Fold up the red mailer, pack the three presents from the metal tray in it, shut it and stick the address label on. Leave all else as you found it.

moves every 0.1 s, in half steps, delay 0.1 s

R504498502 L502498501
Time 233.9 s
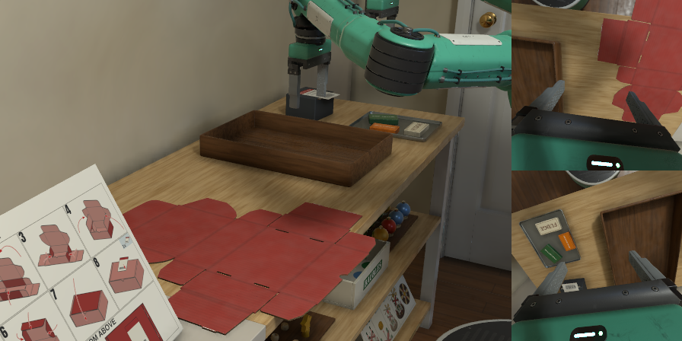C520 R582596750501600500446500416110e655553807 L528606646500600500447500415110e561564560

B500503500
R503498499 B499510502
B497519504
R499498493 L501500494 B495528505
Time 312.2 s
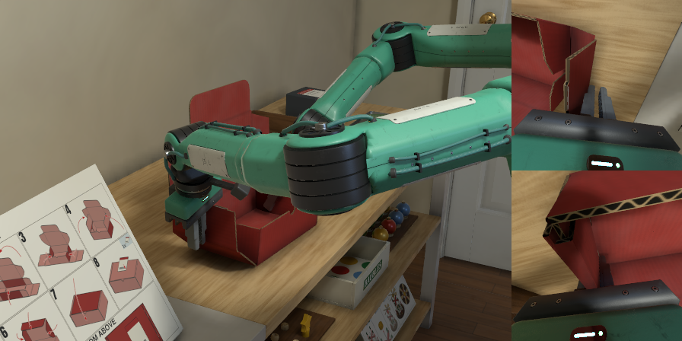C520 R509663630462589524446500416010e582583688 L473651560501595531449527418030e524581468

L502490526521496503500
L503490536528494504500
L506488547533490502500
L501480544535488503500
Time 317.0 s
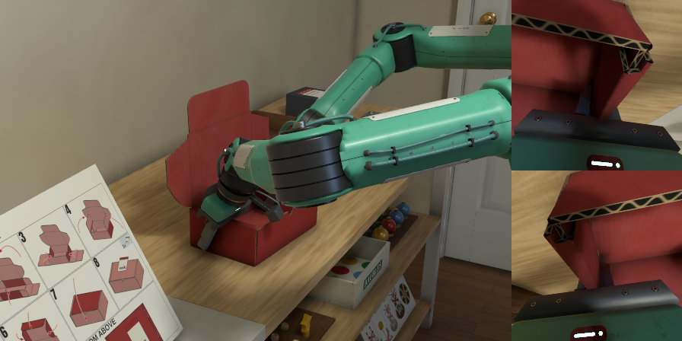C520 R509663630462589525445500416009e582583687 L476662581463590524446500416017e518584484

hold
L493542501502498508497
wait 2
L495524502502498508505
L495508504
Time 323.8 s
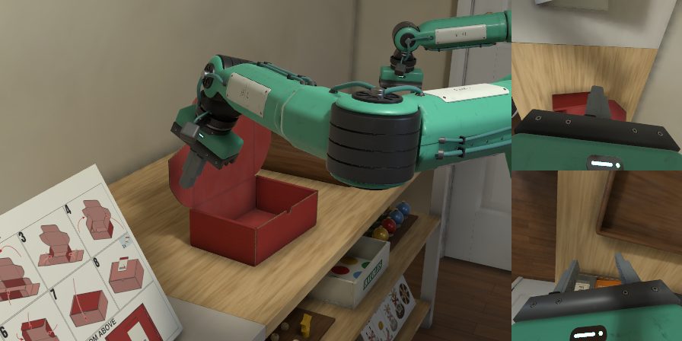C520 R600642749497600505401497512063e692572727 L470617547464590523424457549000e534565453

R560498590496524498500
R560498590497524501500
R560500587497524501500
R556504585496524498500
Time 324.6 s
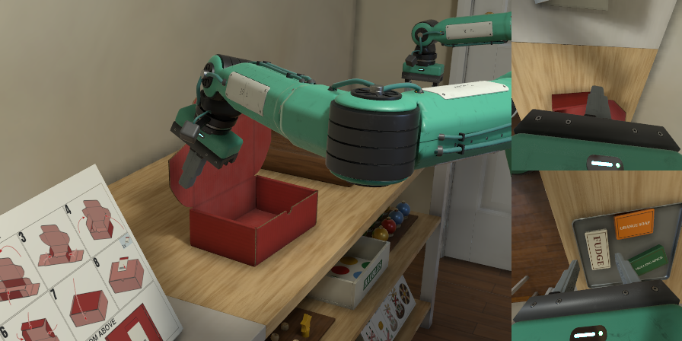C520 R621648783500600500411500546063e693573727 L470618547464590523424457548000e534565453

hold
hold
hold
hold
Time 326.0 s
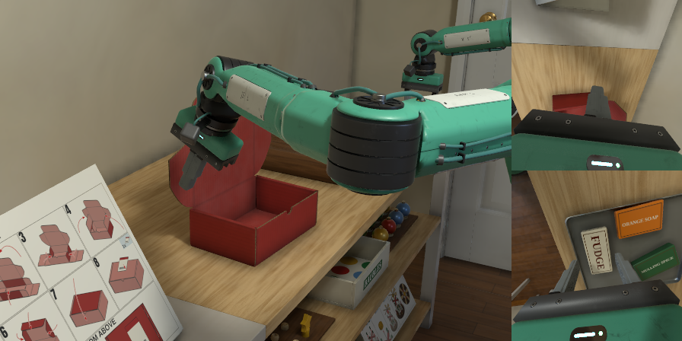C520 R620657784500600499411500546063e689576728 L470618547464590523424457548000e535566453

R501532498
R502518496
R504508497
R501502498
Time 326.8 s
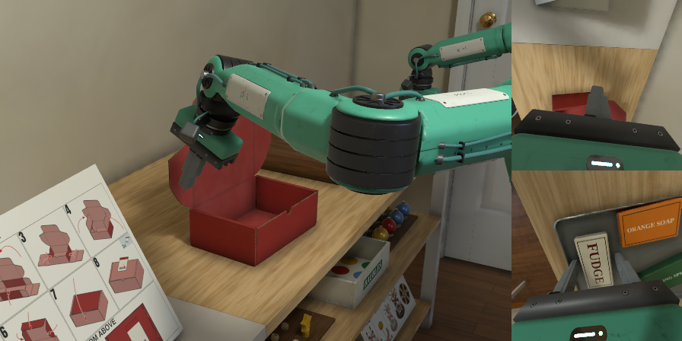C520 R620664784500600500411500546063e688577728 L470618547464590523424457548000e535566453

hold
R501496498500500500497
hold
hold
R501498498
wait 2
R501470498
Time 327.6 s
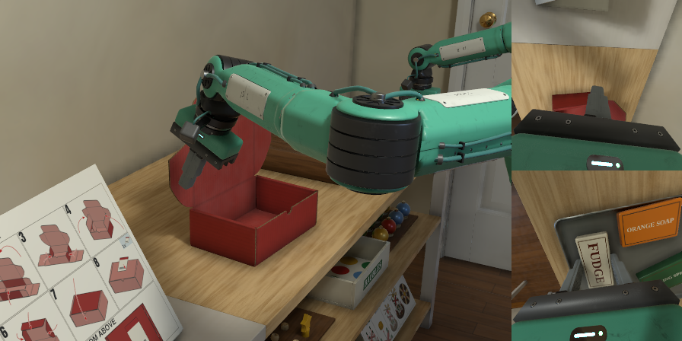C520 R620664784500600499411500546048e688577728 L470617547464590523424457548000e535566453

R502440496
R497420489502492501500
R490416476500484500500
R474438452500482500500
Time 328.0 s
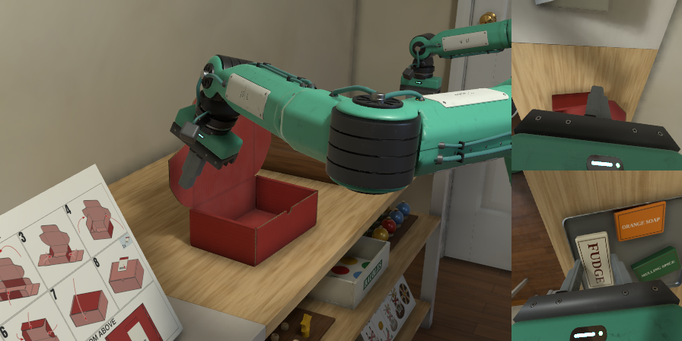C520 R619651782499600500409500542048e692575727 L470617547464590523424457548000e535566453

R460464428500480500500
R449482413500480500500
R446488407500480500500
R446492402500480500500
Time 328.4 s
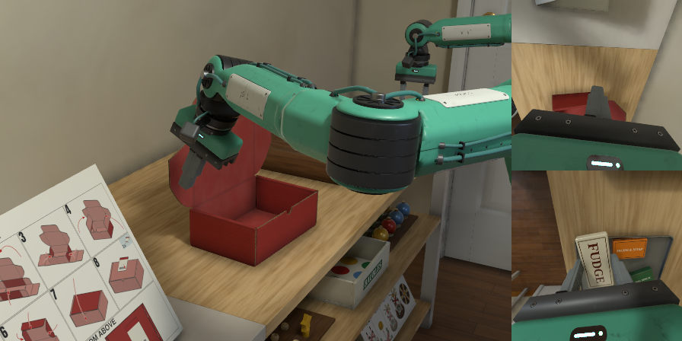C520 R610644767500600500404500528048e693574727 L470618547464590523424457548000e535566453

R446492402500482500500
R443492403500480500500
R445494404498480499500e462496511
R445494404497482501500e457492513
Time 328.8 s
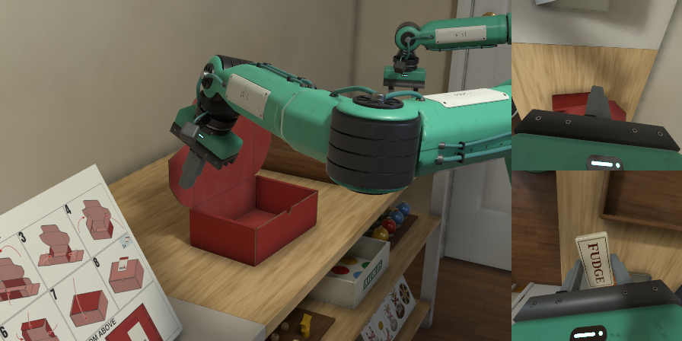C520 R598643745500600500401500513048e687574728 L470618547464590523424457548000e535566453

R445492404499482502500
R447490405500480500500
R446490402500480500500 L501498498
R445492404500480500500
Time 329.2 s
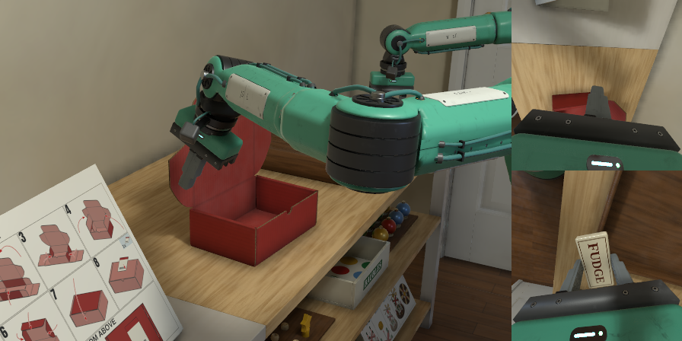C520 R586641724500600500400500499048e676574730 L470618547464590523424457548000e535566453

R445494404500480500500e425498507
R447492405499482502500e418494503
R446492402497480501500e416496500
R445492404498480499500e411498497
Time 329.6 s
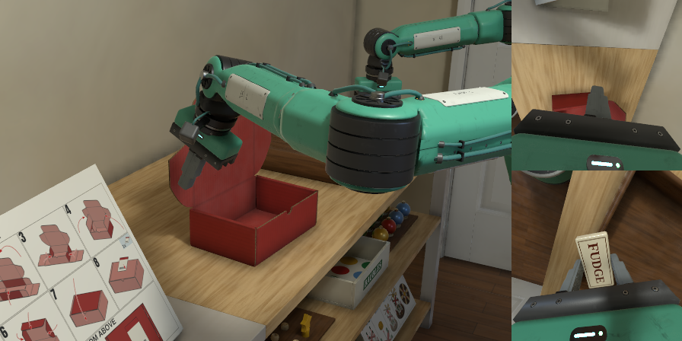C520 R573640703500600500401500484048e659573731 L470618547464590523424457548000e535566453

R447492405500482500500
R447492405499480502500
R445492404499480502500
R445492404500480500500
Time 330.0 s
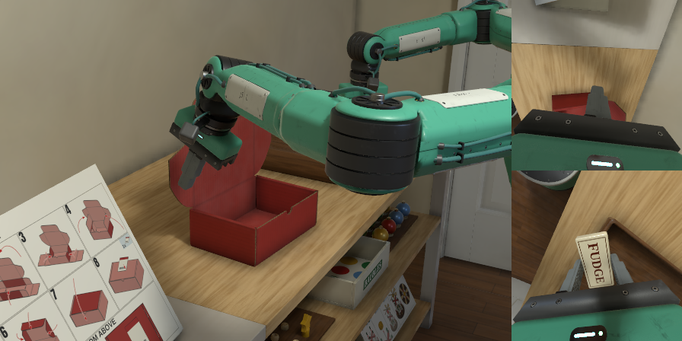C520 R561639682500600499405500469048e639574728 L470618547464590523424457548000e535566453

R447492405500480500500e398496470
R447492405500480500500e402494463
R447492405499482502500e403498456
R445492409499482502500e405500448
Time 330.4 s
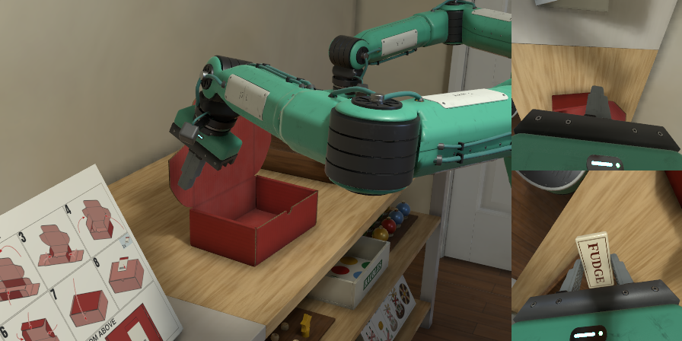C520 R549638661500600500411500455048e617573719 L470618547464590523424457548000e535566453

R442494409500480500500e407502445
R437496411500480500500e409502437
R432498415499480502500
R431498417499480502500
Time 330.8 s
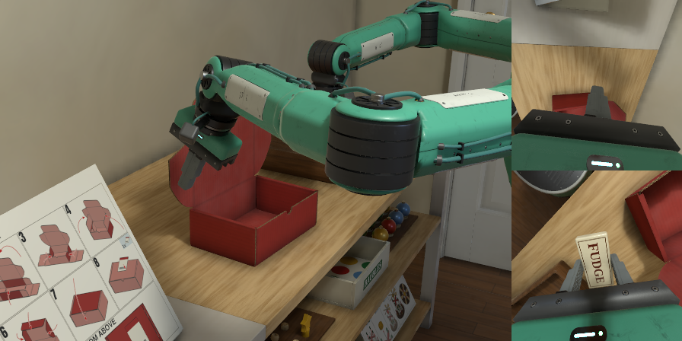C520 R535637641501600500418500442048e597573705 L469618547464590523424457548000e535566453

R431498417499482502500
R431498417499482502500
R433498418499480502500
R433498418499480502500
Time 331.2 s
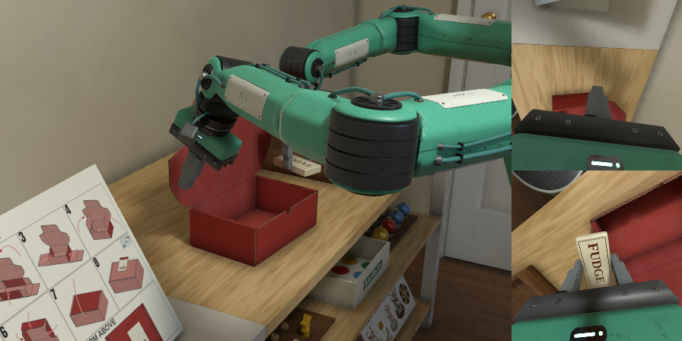C520 R519637622501600499428500431048e581574687 L469618546464590523424457548000e535566453

R433500418499480502500
R433500418502480501500
R434502416502482501500
R439510415499482502500
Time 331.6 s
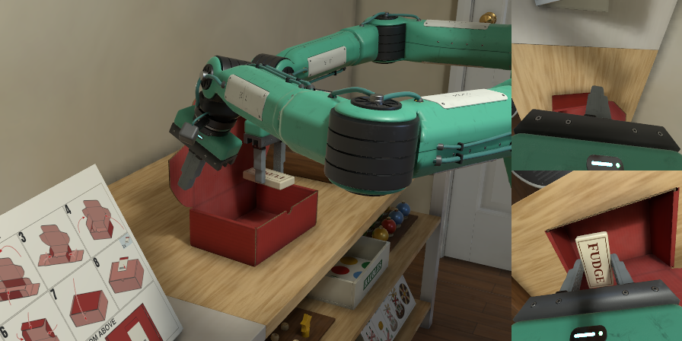C520 R504638603501600500439501421048e569575664 L469618547464590523424457548000e535566453

R446516420499482502500
R469510453499488502500
R492502486
hold
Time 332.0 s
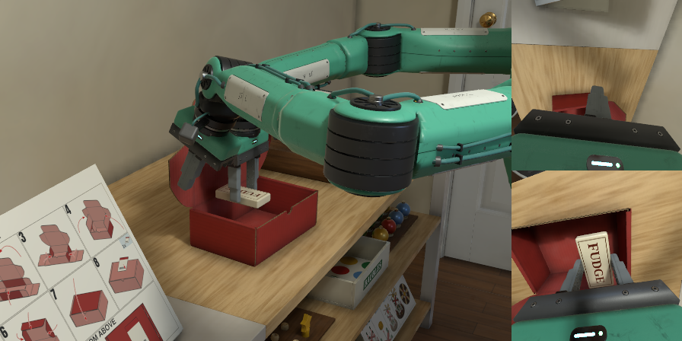C520 R494641588501600499448500415048e565577649 L469618546464590523424457548000e535566453

hold
hold
hold
R504498502
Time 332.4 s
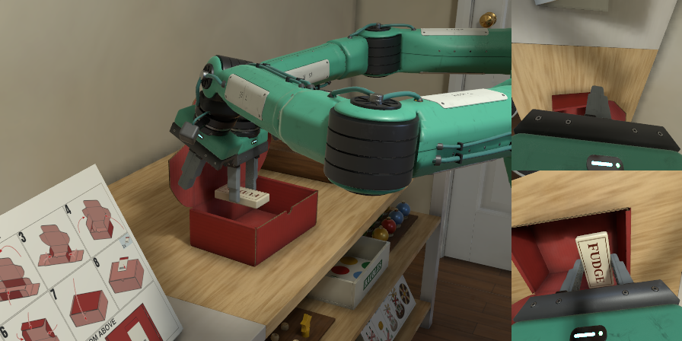C520 R494641589500600499448500415048e566577650 L470618547464590523424457548000e535566453

hold
hold
R504496502
hold
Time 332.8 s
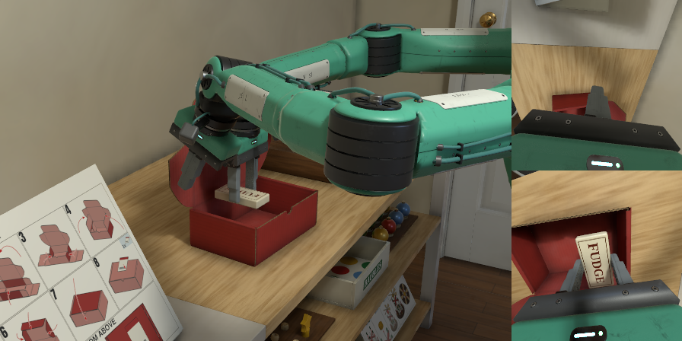C520 R494641589500600499448500415048e566577650 L469618547464590523424457548000e535566453

hold
R503534499500502500500
R502570496
R501586494500502500500
R500580496502504501500
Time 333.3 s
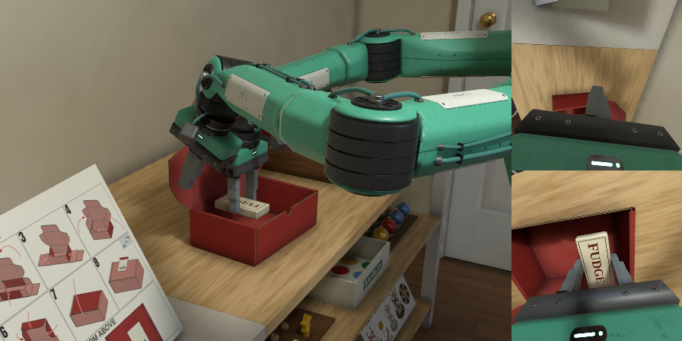C520 R494651589501600499447500415048e566584647 L470618547464590523424457548000e535566453

R503560499
R503538499499500502500
R504522502
R504512502
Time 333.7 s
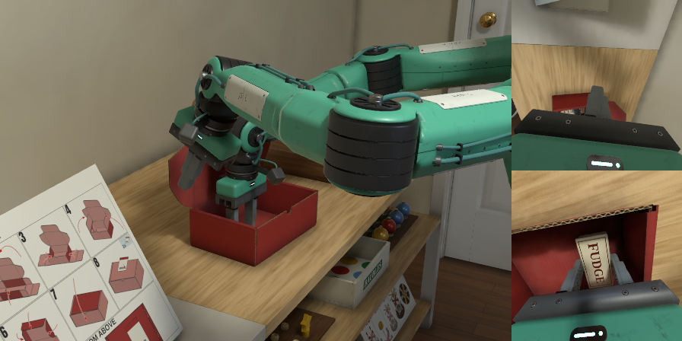C520 R494663588500600499446500416048e566590645 L470618546464590523424457548000e535566453

hold
R502500501500500500509
hold
hold
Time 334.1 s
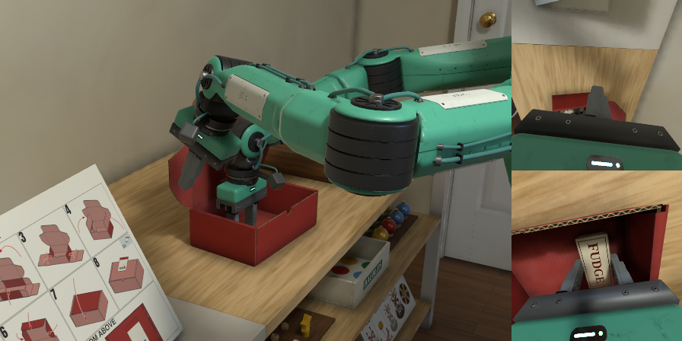C520 R494664588500600499446500416057e566590645 L470618546464590523424457548000e535566453

hold
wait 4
R504496502
hold
hold
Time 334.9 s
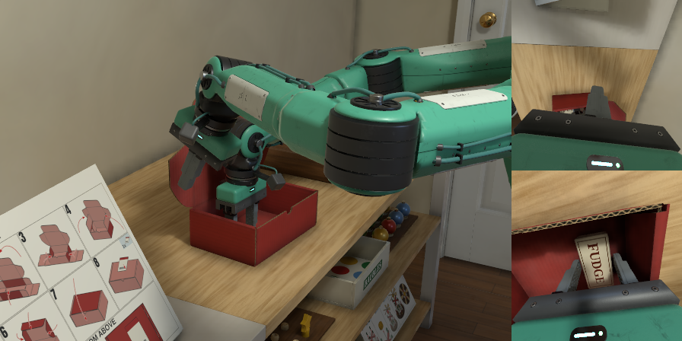C520 R494664588500600499446500416057e566590645 L469618547464590523424457548000e535566453

hold
R504450500500506500500
R505406503500510500500
R509394509499512502500
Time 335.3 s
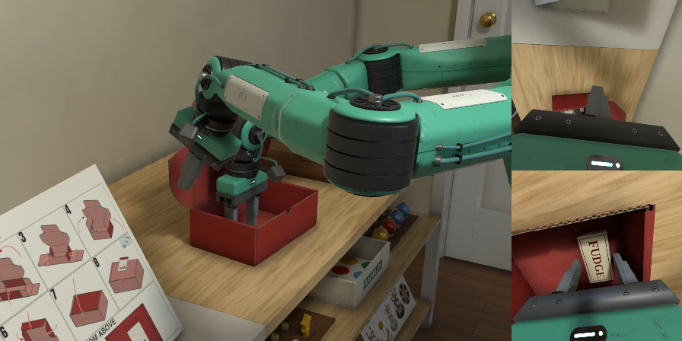C520 R494654589500600500443500418057e566585648 L469618546464590523424457548000e535566453

R517406519500512500500
R533426543500512500500
R549450565500512500500
R563474577500512500500
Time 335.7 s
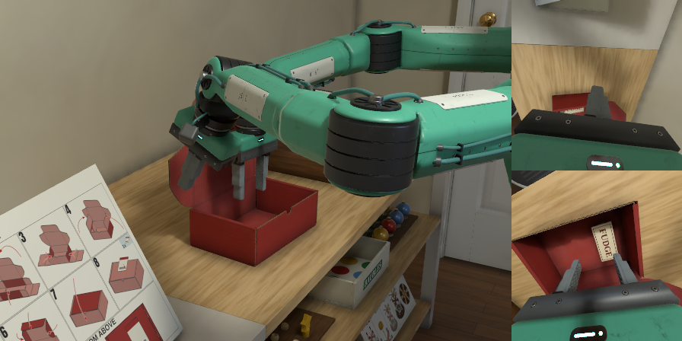C520 R501638597500600500435499424057e569575662 L469618546464590523424457548000e535566453

R573488579500512500500
R578494579501512498500
R579498577499512497500
R580502578498514499500
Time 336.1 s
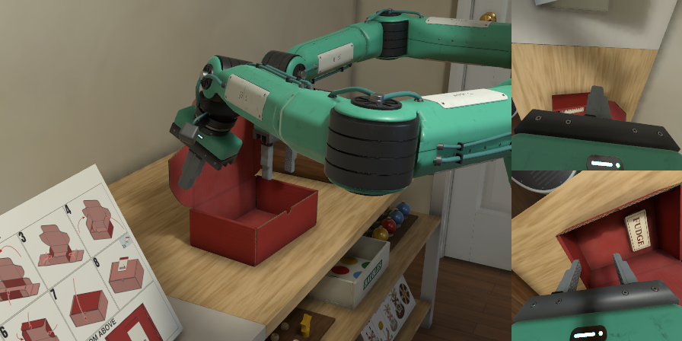C520 R517636614500600500428499430057e579574684 L470618546464590523424457548000e535566453

R580502578500512500540
R576502582501512498540
R569502586501512498536
R559502592499512497500
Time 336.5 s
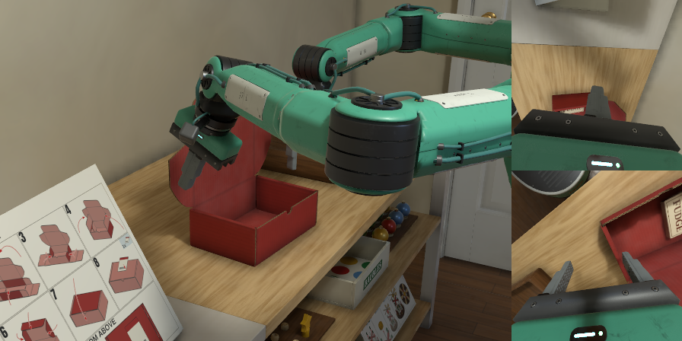C520 R533637632499600500422499437102e594573703 L470618547464590523424457548000e535566453

R549502598499512497500e574498565
R545502602500512500500e578496558
R542502603500512500500e580498555
R542502603500512500500
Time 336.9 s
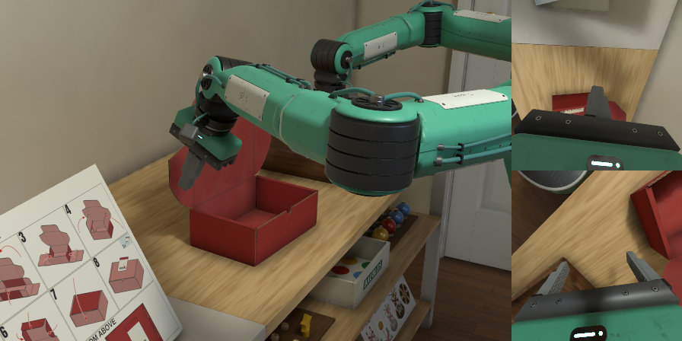C520 R542637654500600499417499445102e612573716 L469618547464590523424457548000e535566453

R543502601501512498500
R543502601501512498500
R543502601500512500500
R543502601500512500500
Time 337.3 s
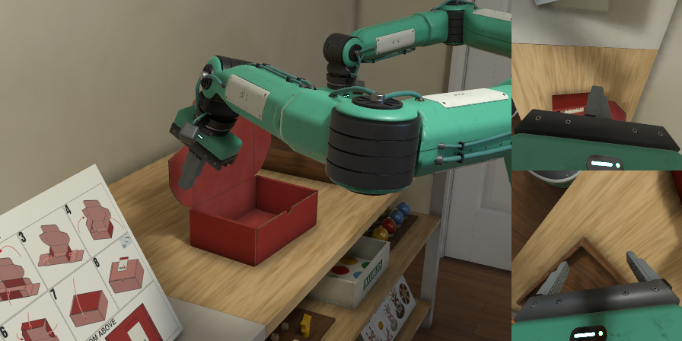C520 R551638677500600499412499453102e631573725 L470618547464590523424457548000e535566453

R543500601500512500500e574496522
R540500602500512500500
R540500602503514499500
R543502601503514499500
